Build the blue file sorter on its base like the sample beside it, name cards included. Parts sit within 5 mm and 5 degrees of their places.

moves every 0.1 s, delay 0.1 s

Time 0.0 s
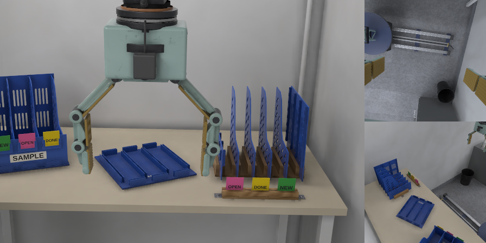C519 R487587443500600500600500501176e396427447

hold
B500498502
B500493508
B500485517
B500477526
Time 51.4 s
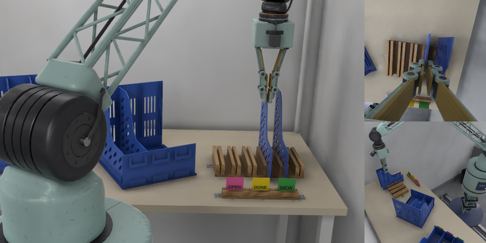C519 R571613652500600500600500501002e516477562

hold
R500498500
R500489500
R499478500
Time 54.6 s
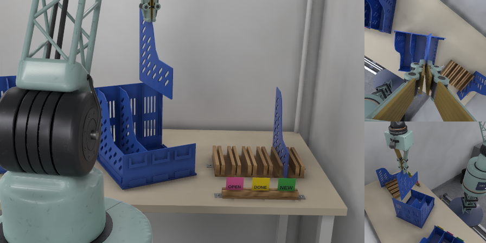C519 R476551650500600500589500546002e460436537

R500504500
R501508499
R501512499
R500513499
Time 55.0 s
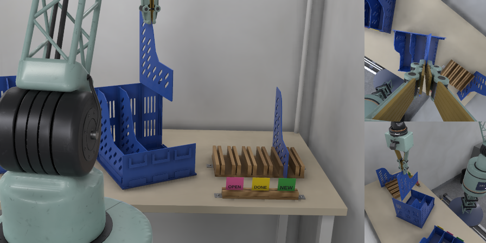C519 R476553650500600500589500546002e460436537

R500516500
R500520500
R500527501
R499532501
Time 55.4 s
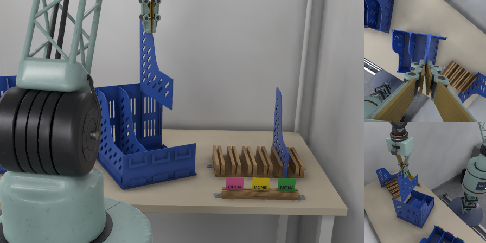C519 R476560650500600500589500546002e460437539

R499534501
R499534500
R499534500
R499534501
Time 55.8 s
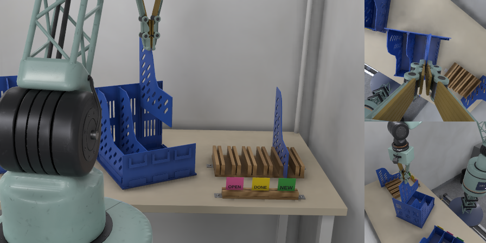C519 R476575650500600500589500546002e461441543

R500529500
R500525500
R500522500
R500521500
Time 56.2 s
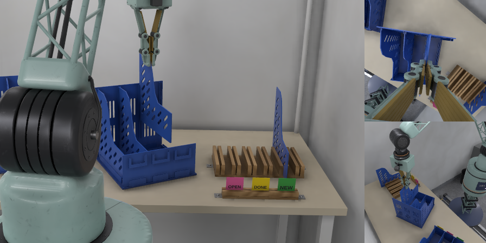C519 R476586651500600500589500546002e461444548

R500521499
R500523499
R500527499
R500529499
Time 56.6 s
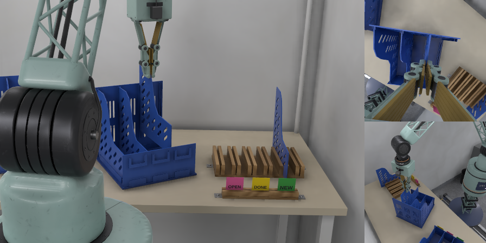C519 R476596650500600500589500546002e462447551

R500527500
R500526500
R500522500
R500518500
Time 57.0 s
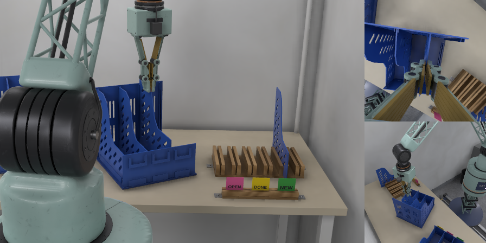C519 R476608650500600500589500546002e463451556

R500514500
R500513500
R500508500
hold
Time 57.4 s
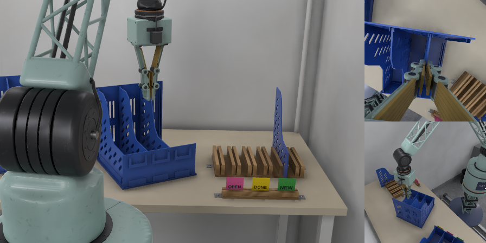C519 R476613650500600500589500546002e463454559

hold
R500502500500500500518
hold
hold
hold
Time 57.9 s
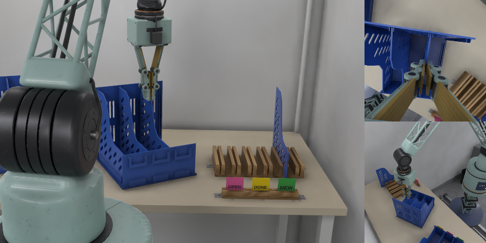C519 R476613650500600500589500546008e463454560

hold
hold
R500495500
R500485500
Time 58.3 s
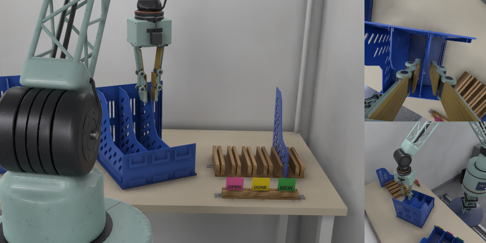C519 R476614650500600500589500546024e463454560

R501471500
R502458500
R508454500500501500500
R519457501500503500500
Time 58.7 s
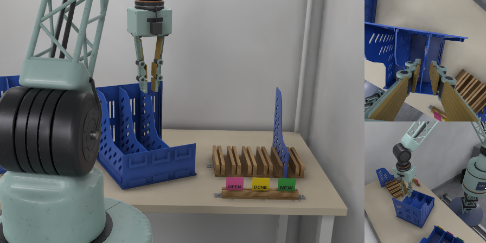C519 R476604650500600501589499546024e463450555

R534471501499504501500
R546486502499505501500
R554497502499507500500
R556502502499507500500
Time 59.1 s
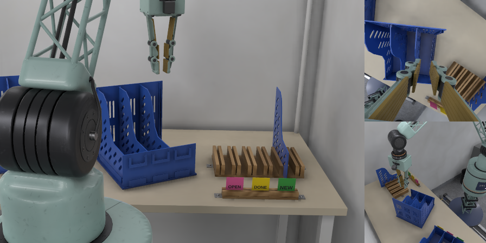C519 R488590651500600501591500542024e468446550

R557503503500507499500
R557503502500507499500
R556503502500507499500
R556504502500507499500
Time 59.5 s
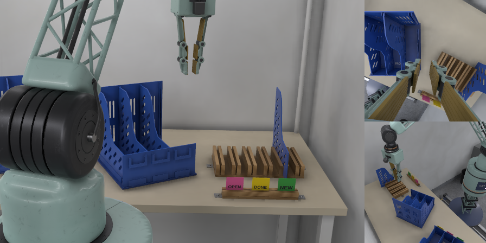C519 R511591651499600500595501532024e480451552

R556503501500507498500
R556502502501507498500
R556502502501507498500
R556503502500507499500
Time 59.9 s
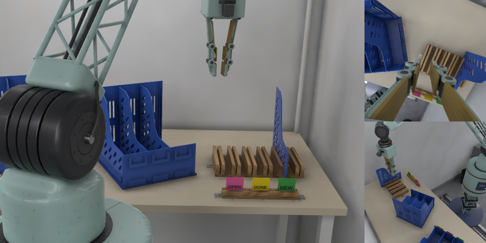C519 R534592652499600500597501523024e493456554

R555503502500507499500
R555503502500507498500
R555503502501507498500
R556503503501507498500
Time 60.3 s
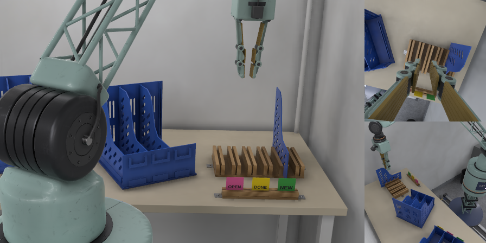C519 R557592652498600499599502513024e506464556

R553505502500506499500
R547507502500506499500
R535511502501505498500
R520516501
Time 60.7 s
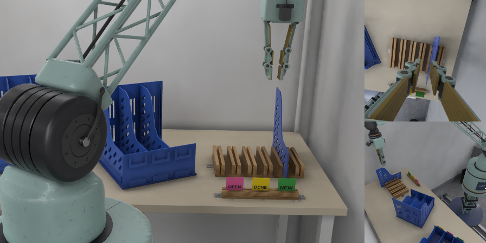C519 R578594652498600499600502504024e518475558

R507514500
R501508501
hold
hold
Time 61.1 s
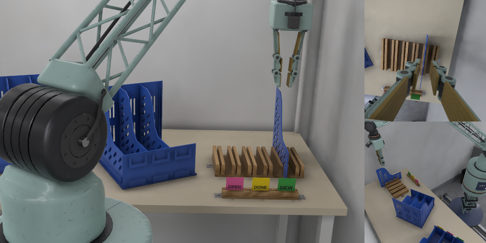C519 R584599653499600500600501501024e522478559

hold
R500508499
R500517499
R500525500
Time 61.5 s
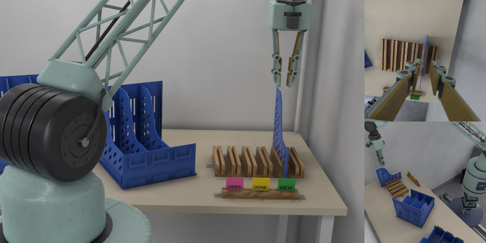C519 R583600653500600500600500501024e521478559

R500527501
R500524500
R500520500
R500511499
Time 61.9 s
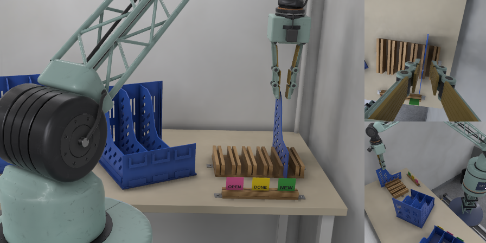C519 R584610653500600500600500501024e523482561

hold
hold
R500499500500500500476
hold
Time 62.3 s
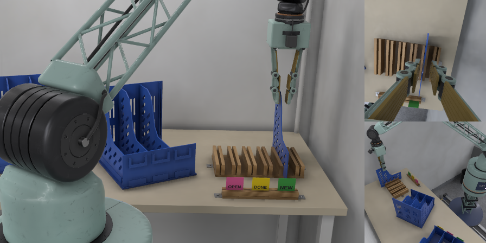C519 R584613652500600500600500501024e523483562

hold
hold
hold
hold
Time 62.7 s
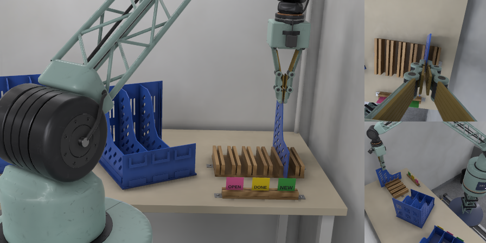C519 R584613652500600500600500501002e523483562

R500498500
R500490500
R500478500
R499462500
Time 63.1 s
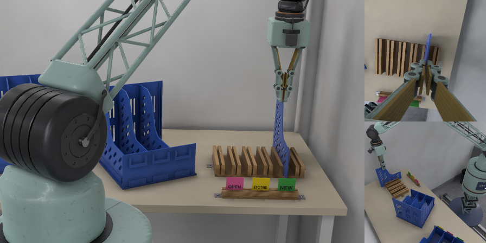C519 R584611652500600500600500501002e523482562

R497451500
R488447501499498500500
R478450502499497500500
R465459502499495500500
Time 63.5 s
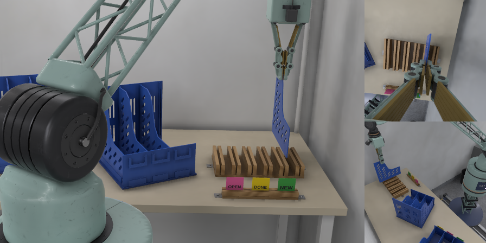C519 R581592653500600500600500503002e519475558

R456466502500494500500
R451472503499493501500
R449473503499492501500
R450475503499492501500
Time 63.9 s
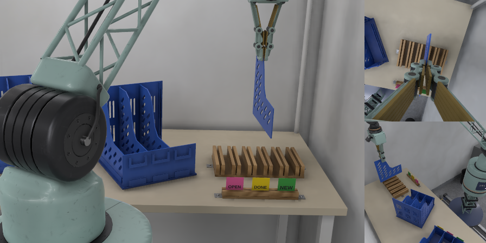C519 R563578654501600501599499512002e508464554

R449475503499493502500
R450474503499493502500
R450475503499492502500
R449474502500492501500
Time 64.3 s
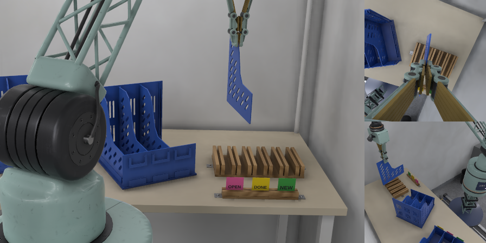C519 R542568655501600500597499522002e495455551

R449474503500493501500
R449474503499493501500
R450475504499493501500
R450475503499493501500
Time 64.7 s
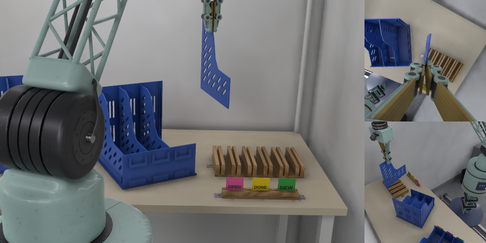C519 R521557657501600500595499532002e483448548

R450474503500493501500
R451475503500492502500
R455479503500493502500
R465491502500495502500
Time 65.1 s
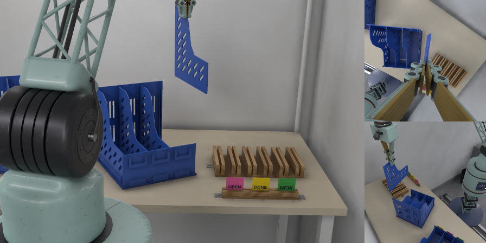C519 R501547658501600500591499542002e473444545

R477505501499497501500
R489515501
R497516501
R501511500
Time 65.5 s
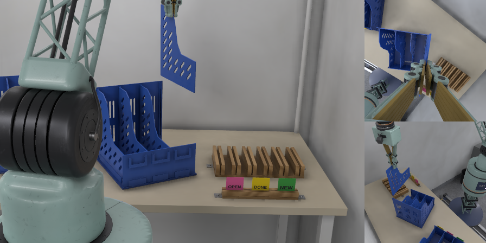C519 R492549659501600499589500546002e468443545

hold
hold
hold
R500504500
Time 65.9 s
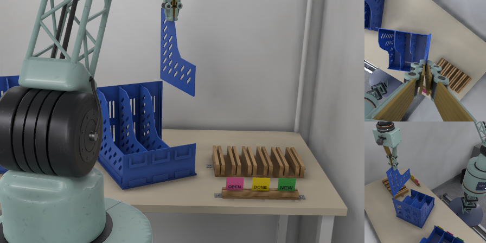C519 R493551659500600500589500546002e468444546

R500508500
R500512500
R500513500
R500517500
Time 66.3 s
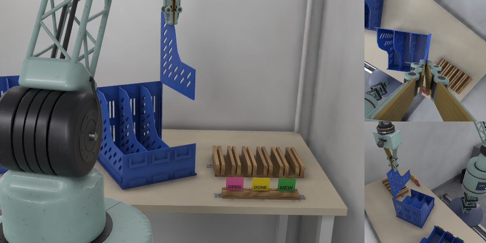C519 R493554659500600499589500546002e468444546

R500521500
R500526501
R500531501
R500534501
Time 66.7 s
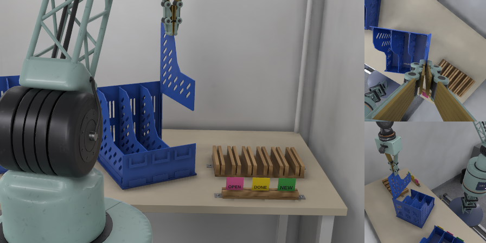C519 R493564659500600499589500546002e469446548

R500535500
R499534500
R499533501
R500529501
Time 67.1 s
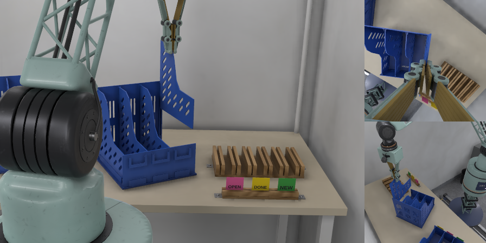C519 R492578659500600499589500546002e470449552

R500525500
R500521500
R500520500
R501522499
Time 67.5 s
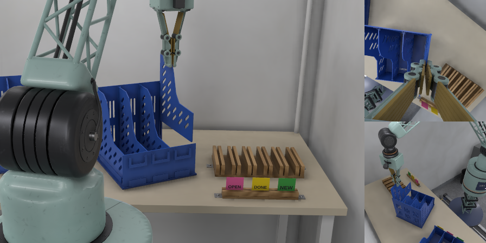C519 R492589660500600500589500546002e470452556

R501525499
R500527500
R500528500
R500527499
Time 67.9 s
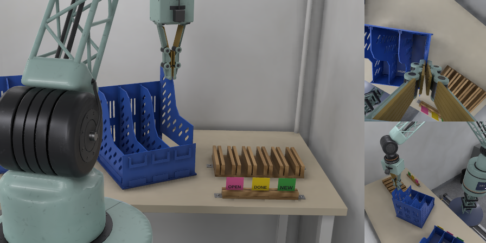C519 R493599659500600499589500546002e471455559

R500525500
R500522500
R500518500
R500515500
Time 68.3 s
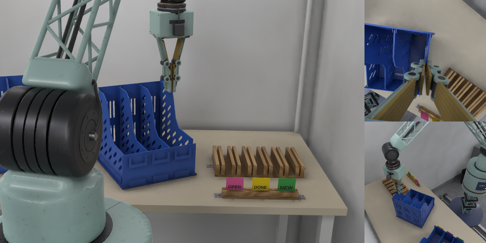C519 R493609659500600499589500546002e472459563

R500513500
R500508500
hold
hold
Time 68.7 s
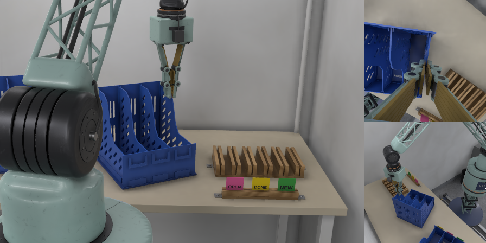C519 R493613659500600500589500546002e472461565

hold
R500502500500500500518
hold
hold
hold
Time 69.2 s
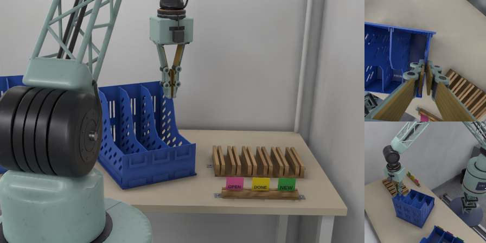C519 R493614659500600500589500546012e472461565

hold
hold
R500494501
R500484500
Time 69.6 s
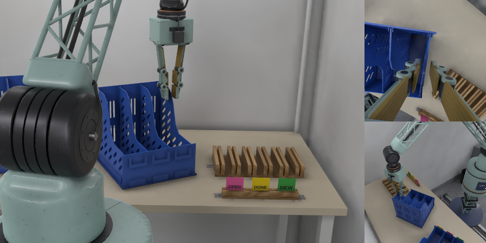C519 R493614659500600500589500546024e472461565

R500470500
R501458498
R505457494500497500500
R510467486500494500500
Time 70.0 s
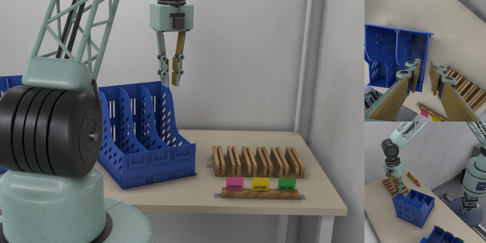C519 R493601659500600500589500546024e471457561

R517488477499489501496
R523508468499485501500
R528521462499483500500
R529526459499482500500
